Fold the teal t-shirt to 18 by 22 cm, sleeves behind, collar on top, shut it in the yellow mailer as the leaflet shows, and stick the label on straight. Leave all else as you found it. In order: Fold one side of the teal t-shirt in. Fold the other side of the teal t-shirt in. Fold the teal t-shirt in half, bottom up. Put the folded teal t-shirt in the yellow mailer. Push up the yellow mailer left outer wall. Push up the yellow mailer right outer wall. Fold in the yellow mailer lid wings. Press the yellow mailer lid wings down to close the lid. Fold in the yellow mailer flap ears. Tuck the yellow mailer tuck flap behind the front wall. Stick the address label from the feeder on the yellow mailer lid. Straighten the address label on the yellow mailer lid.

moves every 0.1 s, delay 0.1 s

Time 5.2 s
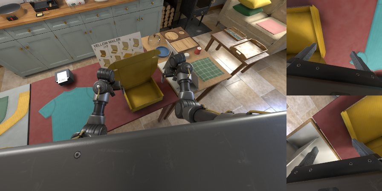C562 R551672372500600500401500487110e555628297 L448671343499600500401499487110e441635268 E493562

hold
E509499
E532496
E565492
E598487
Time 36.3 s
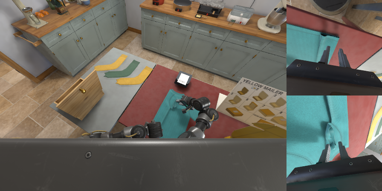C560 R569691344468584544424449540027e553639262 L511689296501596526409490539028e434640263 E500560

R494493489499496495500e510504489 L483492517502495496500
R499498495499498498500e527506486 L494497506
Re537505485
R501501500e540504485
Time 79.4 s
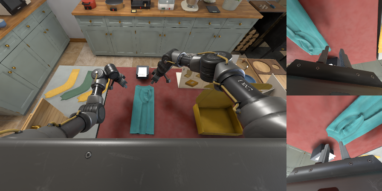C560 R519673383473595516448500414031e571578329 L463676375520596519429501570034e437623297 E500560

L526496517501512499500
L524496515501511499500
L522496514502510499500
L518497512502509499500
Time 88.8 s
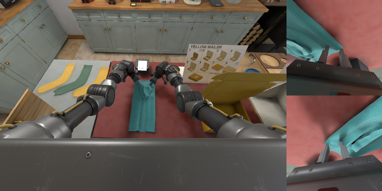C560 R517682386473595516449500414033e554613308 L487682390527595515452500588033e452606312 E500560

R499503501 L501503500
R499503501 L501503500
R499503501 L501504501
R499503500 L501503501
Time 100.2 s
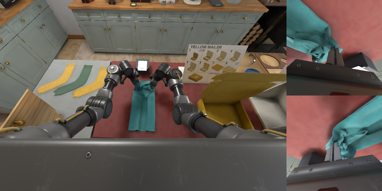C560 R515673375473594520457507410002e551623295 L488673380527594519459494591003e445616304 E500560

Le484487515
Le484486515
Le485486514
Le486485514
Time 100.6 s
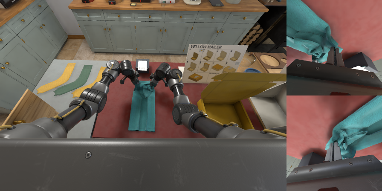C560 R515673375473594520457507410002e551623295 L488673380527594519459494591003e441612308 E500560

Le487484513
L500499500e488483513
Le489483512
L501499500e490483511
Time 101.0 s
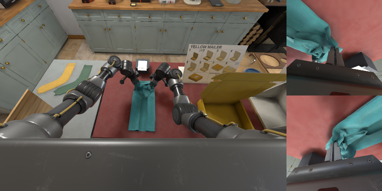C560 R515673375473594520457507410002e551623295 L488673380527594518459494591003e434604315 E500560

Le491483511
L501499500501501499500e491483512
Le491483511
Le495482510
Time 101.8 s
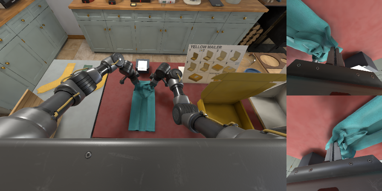C560 R515673375473594520456507410002e551623295 L488673380528594519460494591003e430597320 E500560

R500500500e517493513
R500500500500500501500e519491515
R500500500e520490515 L500501499499500500500
Re519488515
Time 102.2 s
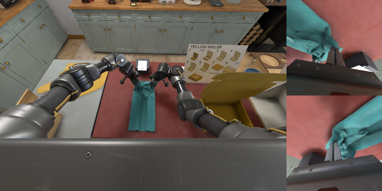C560 R515673375473594520456507410002e559619301 L488673379528594519459494591003e429591323 E500560

Re519487515
Re518486515
Re518485514
Re517485514
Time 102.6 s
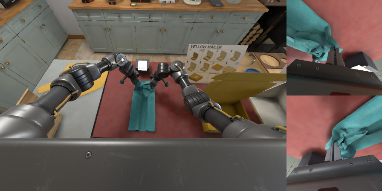C560 R515673375473594520456507410002e564615306 L488673380528594519460494591003e429591323 E500560

Re516484514
Re514483514
Re513482513
Re513481513
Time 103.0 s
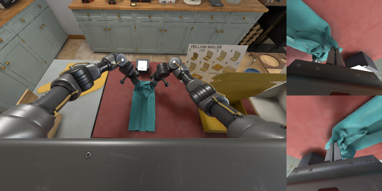C560 R515673375473594520456507410002e571609311 L488673380528594519459494591003e429591323 E500560

Re511481513
Re510481513
Re509480513
Re507479512
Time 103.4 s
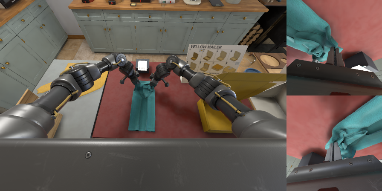C560 R515673375473594520456507410002e577599318 L488673380528594518460494591003e429591323 E500560

R500496496501499500500e508485508 L499496496501501500500
R500492492501498499500 L499492491502502501500
R499489487502497499500 L498489487502502501500
R499487486502497500500 L499487486503503500500
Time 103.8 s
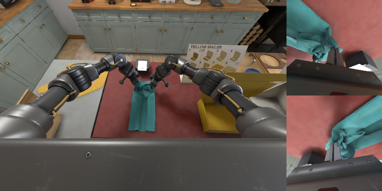C560 R515670372473594521459509409002e580595320 L488670377528594520461492592003e425591322 E500560

R499488485503497500500 L498487484503503500500
R499487485503497499500e512497499 L499487483503503501500
R499487484503497499500e512495500 L499487482502503501500
R498487483502497500500 L499486481503504501500
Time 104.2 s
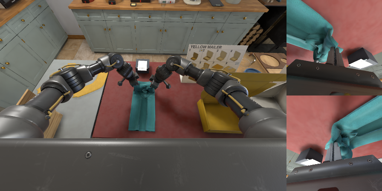C560 R514665366473593524462513408002e586595319 L487665370528593523465488593003e417591321 E500560

R499488481502496499500 L499485479503504500500e483496498
R499487480503496499500 L498485478503504501500e484494499
R499486479504496498500 L498484476504504502500e486494499
R498486478504496498500e507495501 L499484475504504502500e489496499
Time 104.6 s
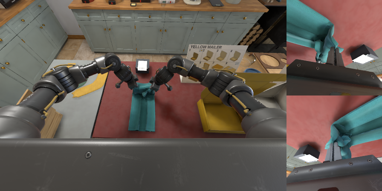C560 R514660358473592527467517407002e590595318 L487658361528592526471482594003e411590320 E500560

R498485477505496498500e506488505 L499484473504504502500
R498486476505496498500e505484507 L499485472504504502500e492493501
R498488475504496498500e503483508 L499487472505504502500e493487504
R498492475504496498500e500484508 L498490472505504502500e495484505
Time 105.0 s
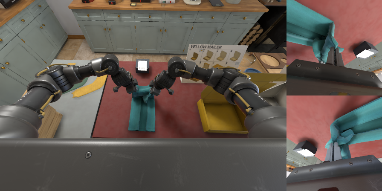C560 R513654348474591532473525407002e592589320 L486652350527591531477475594003e407587321 E500560

R498497475505496498500e498487507 L498497471505505502500e497487505
R498502474505495497500e494490506 L498502470505505502500e501494503
R498508473505496497500e491494506 L498508470505504503500e503503500
R498511473506496497500e489501503 L499513470505504503500e507503500
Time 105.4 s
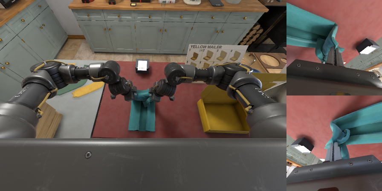C560 R512654338475589537480533408002e590585323 L485652337526589536483467593003e407584322 E500560

R498514474506496497500e488509500 L498516471506504503500e508506500
R498516473505496497500e484507501 L498517471506504503500e508513498
R498516475505496497500e482506502 L498518472505504502500e508518494
R498515476505496497500e479505502 L498517473505503502500e511515496
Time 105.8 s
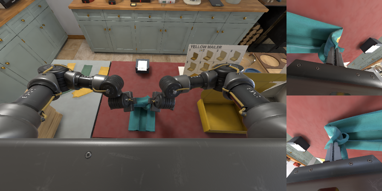C560 R512660328476587542486540409002e586587323 L485658327525587542489460591003e409587321 E500560

R498516476505497497500e475505503 L498517474505503503500e515514498
R499514477505497498500e469502503 L498516475505503503500e517514496
R499515478504497498500e465503503 L499516476504503503500e517518494
R499515480504498497500e461505501 L498516477504502502500e518521492
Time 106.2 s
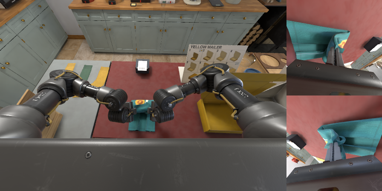C560 R511667317477585548492547412002e572589324 L484666315524585547496453588003e416595319 E500560

R499515481504498497500e457507498 L499517479504502502500e517525487
R498515481504498498500e447501498 L500517480504503502500e496544467
R498515481503498498500e428489497 L499516482504502502500e485543464
R498514483503498497500e413481491 L495516483504501502500e492522480
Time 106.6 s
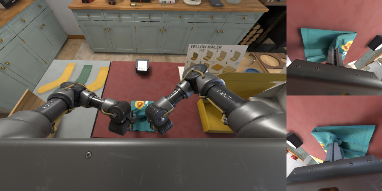C560 R510672310477583551496552415002e558590323 L484672307524583550500449586003e418605312 E500560

R498508491503499498500e432484489 L496510488503501501500e503503498
R500504498e467492493 L499505494501501501500e503499502
L502501499e501499501
Le500500500
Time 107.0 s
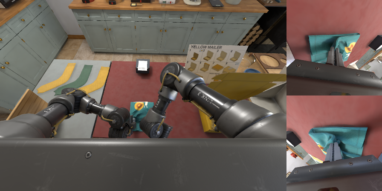C560 R510675307478581554498555416002e533585320 L483676304524582552502446584003e418611308 E500560

hold
R499499499
hold
hold
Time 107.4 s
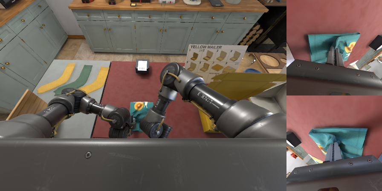C560 R510675307478582554498554416002e533585320 L483676304523582552502446584003e418611308 E500560

hold
hold
hold
hold
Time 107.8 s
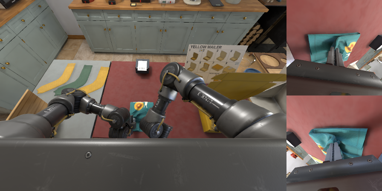C560 R510675307478582553498554416002e532585320 L483675304523582552502446584003e417611308 E500560

R500500501 L500500501 B499500500
R501500503 L500500503 B497500500
R501500505 L501500505 B496500500
R500500505 L501500506 B494500500
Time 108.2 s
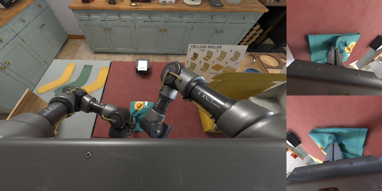C560 R510675308478582554498554416002e534584321 L483676305524582552501446584003e420608311 E500560

R500500507 L501500507 B493500500
R500500509 L500500509e533460532 B491500500
R500499511 L500500510e539453533 B490500500
R501499511 L500500513e536455526 B488500500
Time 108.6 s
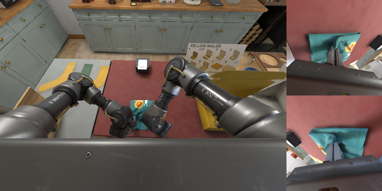C560 R510676311479582554498554416002e538579324 L484675308524582553501445584003e432593322 E500560

R501499512 L500500513e525462519 B488500500
R500500513 L499500514 B487500500
R499500515e510485507 L499499514 B486500500
R499499516e515488507 L499500515 B484500500
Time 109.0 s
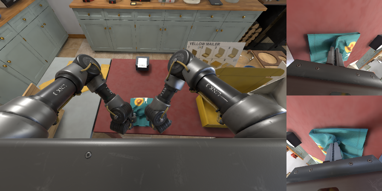C560 R510676317479582554498555416002e541573327 L483675314523582553501446584003e440579328 E500560

R500499516e517490507 L500500516 B484500500
R501499516e516491506 L501499517e498484505 B484500500
R501500517e515492505 L501499517e490489504 B484500500
R499500518e514492504 L500500518e488492504 B483500500
